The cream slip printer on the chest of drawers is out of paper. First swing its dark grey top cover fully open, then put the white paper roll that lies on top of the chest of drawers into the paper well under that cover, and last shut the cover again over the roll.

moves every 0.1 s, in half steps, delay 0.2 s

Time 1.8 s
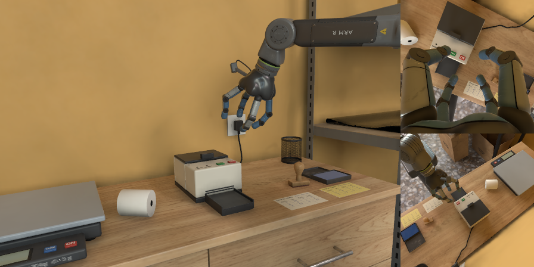C509 R527526458465586537594534509072t500451647i539500647m500539647r461500647e625484386

R426532510499540502500t500509500i498500500m500499500r501500500
R441526509499532502500t500508497i485500495m500485495r515500495
R455520507500524500500t500502500i499500500m500499500r501500500
R472512505500516500500t500504499i495500498m500495498r505500498
R485506503t500513496i486500494m500485494r515500494
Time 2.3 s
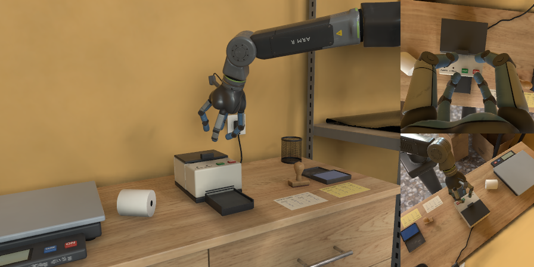C509 R510534461476586544591535480046t500467646i529500646m500529646r471500646e606476390

Rt500501501i504500501m500504501r496500501
hold
Rt500494503
hold
hold
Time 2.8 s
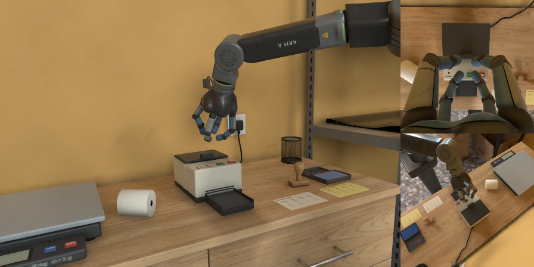C509 R507535461479586546590535474040t500471646i527500646m500527646r473500646e601476391

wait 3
R494518506
R489534512
R484552521
R480558524500502500500
R483554523
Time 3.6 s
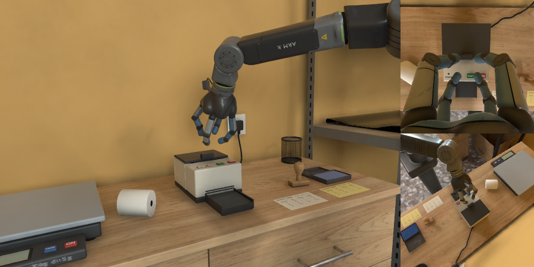C509 R506539462479586546590535474044t500470647i530500646m500530646r470500646e600477393

R487546516
R492536511
R496530507t500503500i498500500m500498500r502500500
R497520505t500506500i496500500m500496500r504500500
R499512502i495500500m500495500r505500500
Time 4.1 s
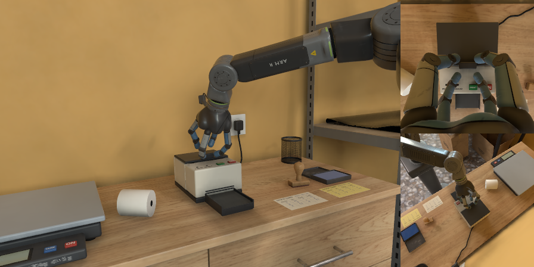C509 R503548466480587546590535473044t500470647i530500646m500530646r470500646e597481397

Rt500506500i495500500m500495500r505500500
R500502500i495500500m500495500r505500500
R500502500t500501500i498500500m500498500r502500500
Rt500503498i496500498m500496498r504500498
R500498500t500507496i492500496m500491496r509500496
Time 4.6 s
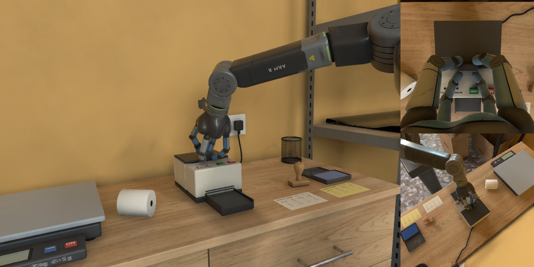C509 R503551467480586546590535473031t500478647i524500646m500524647r475500647e597482398

R499490502t500507497
R499480502502500501500t500505498i495501498m501494498r505499498
R498470504504500502500t500503499i499501500m502496499r504498499
R498462508505500503500i501501501
R495456513505500503500i501502501m502497499r503497499e497486489
R492452519505500503500t500501500i500501500m501498499r502499499
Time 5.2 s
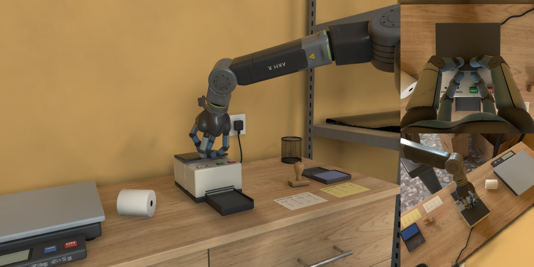C509 R503548467479586547589536473025t500480645i519499644m499522646r478501645e597481397

R489448524507500504500
R487448529507500504500t500499501i501500500m501500500r501500500
R485450533509500505500t500495502i503500502m501502502r498500502
R484454537510500503500m501503502r498499502
R482458542510500503500i502500501r497499502
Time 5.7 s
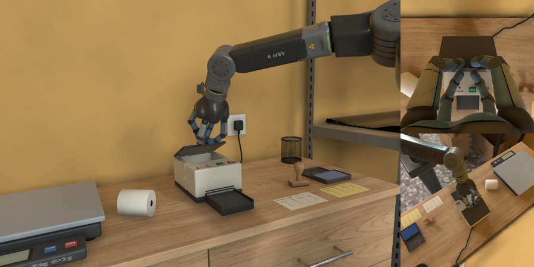C509 R501538470477584550589539475023t500482645i520500645m499521645r479501645e596479395

R480462549510500503500t500499500r497498501
R478464549509500505500m501502501
R477468551509500505500m500501500
R477474551507500504500m500501500r499499500
R479484548507500504500m500499500r501500500
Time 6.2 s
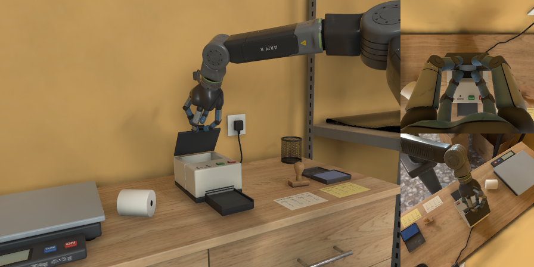C509 R497529479476580555588542477030t500477647i523500646m500523647r477500647e591480397

R481492544507500504500
R484500539507500504500
R485504533508500502500
R487506527
R488508523504500502500
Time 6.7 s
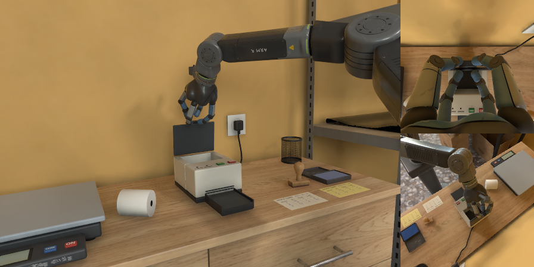C509 R493526489473576559586546480029t500477647i523500646m500523647r477499647e585485401

R492506519504500502500
R493502512
hold
R498500504
hold
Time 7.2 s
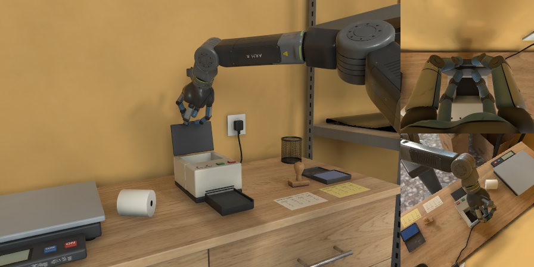C509 R491527493473575561586547481029t500477647i523500646m500523647r477500647e583487403

Rm500499499
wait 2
R506490489
R508482473t500497500i503500500m501502500r498499500
R498486444497500496500t500491500i509500500m501508500r492499500e511466476
R480502419494498490500t500486500i514500500m500514500r487500500
R459522403492498485500t500484500i517500500m500517500r483500500
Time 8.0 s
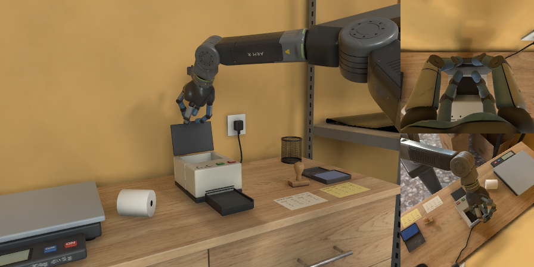C509 R491525491472574561586547481032t500476647i524500646m500524646r476500647e584486402

R446536394490498481500t500483500i518500500m500519500r481500500
R438544391491498479500t500483500i519500500m500519500r481500500
R437546391489498478500t500487500i514500500m500514500r486500500
R437546391489496478500
R437546391489496478500e430502487
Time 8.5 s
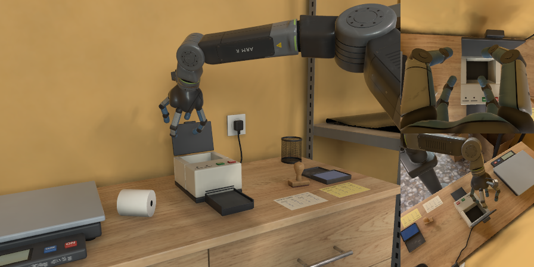C509 R483530471480580556591536480082t500451647i548500647m500549647r452500647e580481398

R437546391489496478500
R437546391489498478500
R438546391489498478500
R437546391489498478500
R437546393491498479500
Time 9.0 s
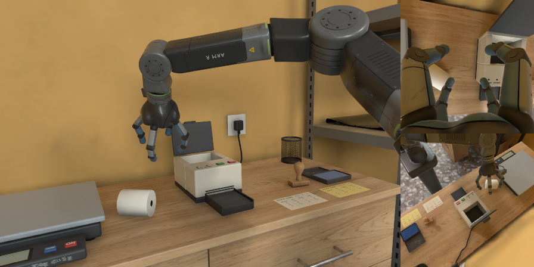C509 R470540448492586550596520480092t500446647i554500647m500554646r446500647e565482396

R438544396490498481500
R447540410492498482500
R453534422492498485500
R466524441495498488500
R475518457495498493500
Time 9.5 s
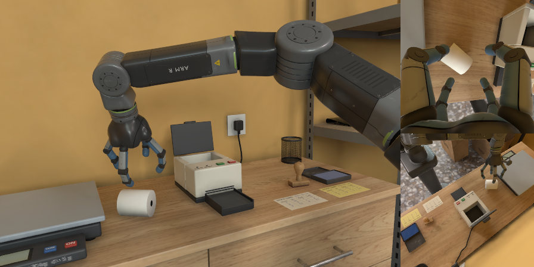C509 R458549427504590544598505481092t500446647i554500647m500554646r446500647e548488392

R487510474
Re490500493
hold
hold
hold
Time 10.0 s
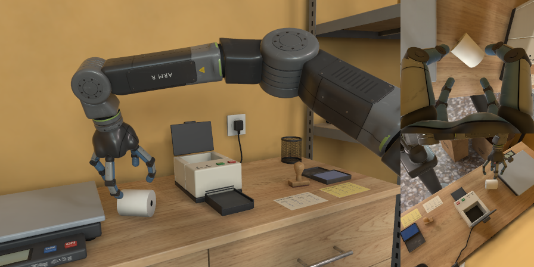C509 R454552420508591541598500481092t500446647i554500647m500554646r446500647e541491390

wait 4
R501514507
R502528513
R503542520
R504548522
R502546522501502498500
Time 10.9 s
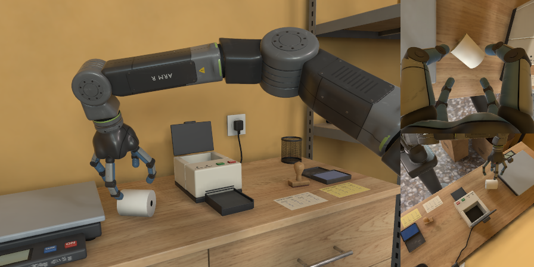C509 R454554420507591541598500481092t500446647i554500647m500554646r446500647e541491390

R502540517
R501530514
R502524513
R502516508
hold
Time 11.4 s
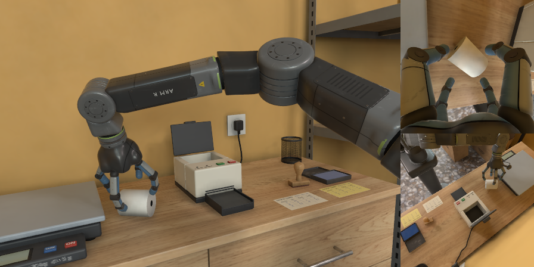C509 R455562424508591541598500481092t500446647i554500647m500554646r446500647e540495392

hold
Rt500503500i497500500m500497500r503500500
R500500500t500508500i492500500m500492500r508500500
Rt500512500i488500500m500488500r512500500
Rt500504499i495500499m500495499r505500499
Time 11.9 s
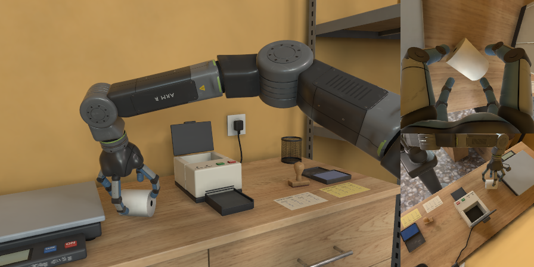C509 R455564425509591541598500481089t500447647i553500647m500553646r447500647e540496393

Rt500513497i480500496m500480496r520500495
Rt500524492i466500488m500463487r534500487
Rt500533487i458500480m500454479r542500480
Ri471500485m500455480r528500486
Rt500538485i483500492m500450476r516500493
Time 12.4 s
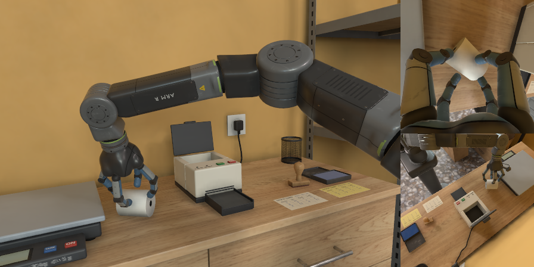C509 R455565426509591541598500481073t500456646i523500640m500544646r477500640e540496393

Ri496500502r504500502
hold
Ri495500498r505500498
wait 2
R499480497
R501460498
R510438507502494501500
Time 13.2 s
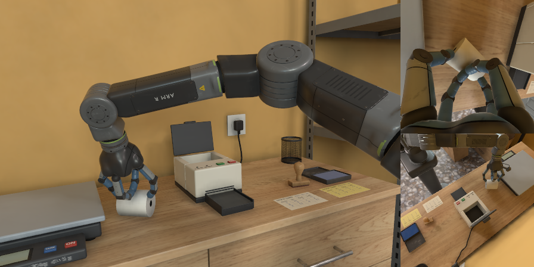C509 R455564425509591541598500481072t500457646i506500634m500545646r494500634e540496393

R524428522502490501500e537460499
R544422544502482501500e560452507
R561418563500478500500e577448512
R573418576500472500500m502449475r506500496
R578418583502470501500
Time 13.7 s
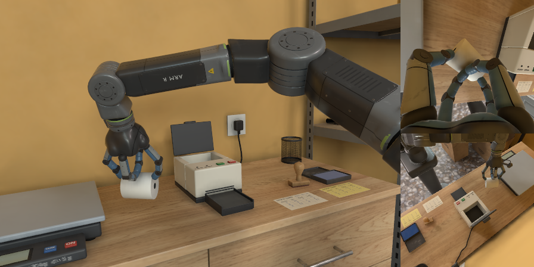C509 R460550431505590543599500489072t500457646i506500634m499545646r494500634e548489393

R580426587502468501500
R585436591503468499500
R590454594503466499500
R594470599503466499500e599490515
R596490600503464499500e598502517
